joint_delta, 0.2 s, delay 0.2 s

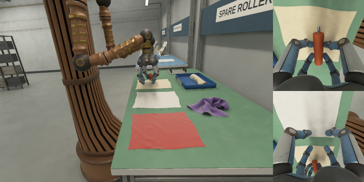R joints -51 -15 38 124 9 -112 -117, 433 -207 918, 0 0 -100, -70 72 0, 71, tips 0 -45 179, 45 0 179, 0 45 179, -45 0 179. L joints -12 -2 -18 111 -1 -109 77, 457 26 885, 0 0 -100, -68 -74 0, 47, tips 0 34 176, 33 0 177, 1 -33 177, -33 1 176. Torso joints 545. Base. Camera 433 -1133 1186, -9 93 -34, 100 7 -7

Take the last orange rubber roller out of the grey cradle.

R508464475522517512526499t500500500i500500500m500500500r500500500 L495474496490494533486485t500488494i486510494m490511495r516494493 B500500500
